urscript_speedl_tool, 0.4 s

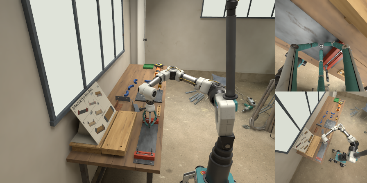R 91 889 1230, 0 100 0, 5 0 100, 26, tips 0 -20 199, 17 10 200, -17 10 200. Base. Camera 907, 0 43 90, 100 0 0

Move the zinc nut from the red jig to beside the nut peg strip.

speedl(in_tool([0.000, 0.000, 0.000, 0.00, 0.00, 0.00]), a=5)
rq_move(236)
set_thumb([0.000, 0.018, 0.000])
set_index([-0.018, -0.011, 0.000])
set_middle([0.015, -0.011, -0.001])
set_base([0.000, 0.000, 0.000])
